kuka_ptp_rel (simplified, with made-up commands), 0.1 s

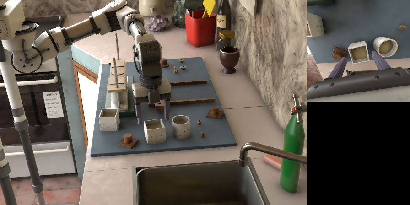R joints -18 106 91 100 -106 -86 1, 672 -273 91, 0 0 -100, 99 15 0, 76. Torso joints 670. Base. Camera 641 -1421 767, 3 88 -48, 100 -6 -6

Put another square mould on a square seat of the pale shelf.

PTP_REL {A1 0.06, A2 -0.18, A3 1.08, A4 0.32, A5 0.37, A6 1.09, A7 -0.12}
